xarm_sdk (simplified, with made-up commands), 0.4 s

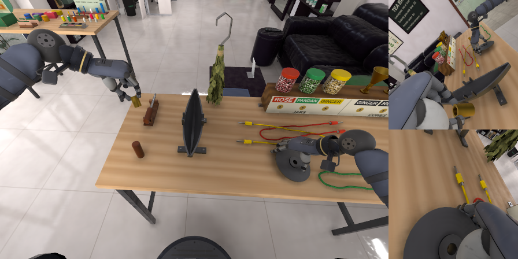R 442 -363 22, -5 -7 -100, 74 67 -8, 95, tips 13 -5 124, 22 115 120, 4 94 125, -13 96 121, -27 97 106. L 538 203 255, 8 -27 -96, -14 95 -28, 9, tips 15 -29 124, 16 -62 125, 7 -45 63, -10 -43 56, -22 -42 51. Base. Camera 124 3 589, 64 1 -77, 1 -100 0
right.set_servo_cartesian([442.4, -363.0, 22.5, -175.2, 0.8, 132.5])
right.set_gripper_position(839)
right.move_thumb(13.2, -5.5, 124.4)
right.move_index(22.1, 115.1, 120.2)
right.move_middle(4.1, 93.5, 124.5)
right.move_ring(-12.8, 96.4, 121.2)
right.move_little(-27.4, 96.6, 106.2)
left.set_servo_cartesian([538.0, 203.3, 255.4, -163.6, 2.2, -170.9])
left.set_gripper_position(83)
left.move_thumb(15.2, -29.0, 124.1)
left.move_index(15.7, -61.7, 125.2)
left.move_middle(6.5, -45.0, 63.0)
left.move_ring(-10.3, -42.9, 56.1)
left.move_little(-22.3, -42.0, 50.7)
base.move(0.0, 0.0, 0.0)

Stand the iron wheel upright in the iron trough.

right.set_servo_cartesian([441.6, -364.1, 27.6, -170.2, -0.1, 132.9])
right.set_gripper_position(412)
right.move_thumb(15.7, 33.9, 124.3)
right.move_index(21.2, 109.8, 122.9)
right.move_middle(4.7, 80.5, 124.3)
right.move_ring(-12.7, 95.6, 121.3)
right.move_little(-27.3, 96.8, 106.8)
left.set_servo_cartesian([540.1, 201.6, 255.0, -163.7, 2.1, -170.9])
left.set_gripper_position(0)
left.move_thumb(17.2, -47.0, 118.2)
left.move_index(18.3, -44.0, 118.9)
left.move_middle(6.5, -45.0, 62.9)
left.move_ring(-10.6, -42.3, 55.9)
left.move_little(-21.9, -42.1, 50.7)
base.move(0.1, 0.0, 0.1)
